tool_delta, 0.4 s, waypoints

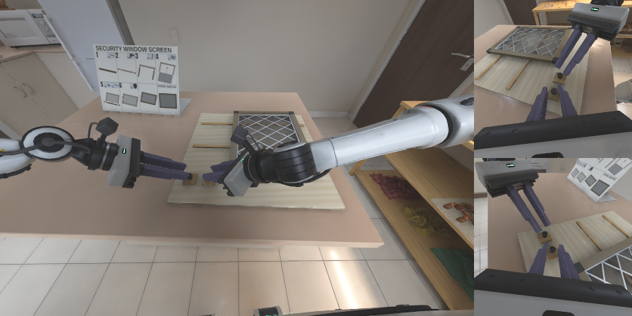R -75 359 296, -66 62 42, 53 0 85, 27. L -161 357 301, 71 64 30, 39 0 -92, 27. Base. Head -5 45. Camera 1315, 0 71 71, 100 0 0

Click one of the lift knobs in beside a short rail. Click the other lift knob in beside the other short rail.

R494500523500500500500 L493501524500500500500 B500500500 E501500
